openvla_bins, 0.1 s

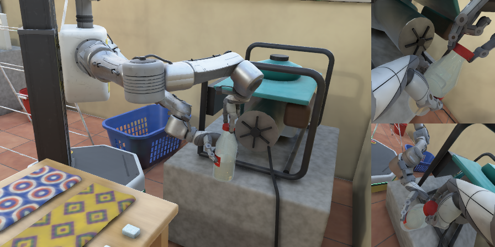R 156 10 1111, -4 93 37, -9 -37 93, 24, tips 14 22 134, 20 75 135, 7 49 68, -11 47 60. L 150 120 1151, 45 66 -59, -86 16 -48, 74, tips 11 -3 134, 25 -92 136, 6 -94 135, -11 -95 131. Camera 631, 4 -93 -38

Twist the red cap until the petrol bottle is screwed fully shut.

128 129 128 126 160 141 22 128 128 128 128 128 128 128 128 128 128 128 128 128 128 128 128 128 128 177 128 128 128 128 129 128 128 128 128 128 128 128
